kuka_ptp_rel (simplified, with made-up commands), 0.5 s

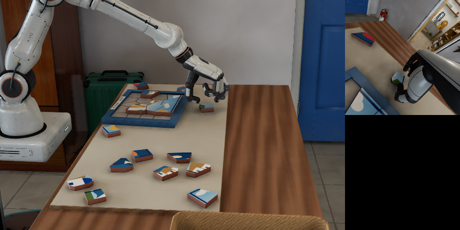R joints -9 20 99 -5 27 -10, 733 125 41, 0 -1 -100, 98 18 0, 30, tips 22 31 156, 23 103 158, 9 62 105, -14 57 94, -30 56 84. Torso joints 385. Base. Camera 847 -1635 697, -13 92 -37, 99 12 -3

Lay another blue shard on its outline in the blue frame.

PTP_REL {A1 -0.06, A2 0.70, A3 1.57, A4 2.62, A5 -2.83, A6 -1.17}
GRIP(30.5)
